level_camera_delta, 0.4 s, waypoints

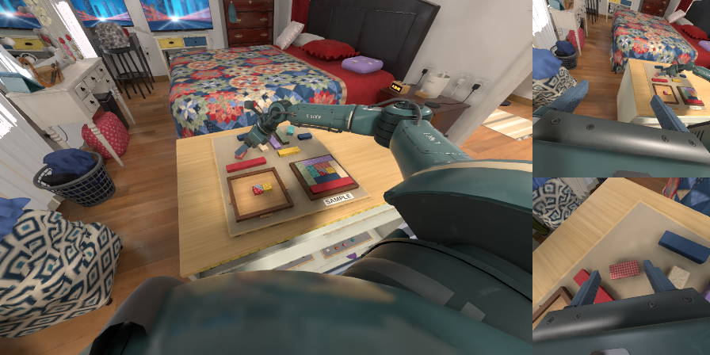R -87 400 556, -63 75 20, 31 0 95, 76. L -352 50 -60, -17 45 88, 98 1 19, 110. Base. Head -30 46. Camera 1259, 0 72 70, 100 0 0

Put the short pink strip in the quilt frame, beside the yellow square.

R496504504500501500500 L500500500 B500500500 E500500
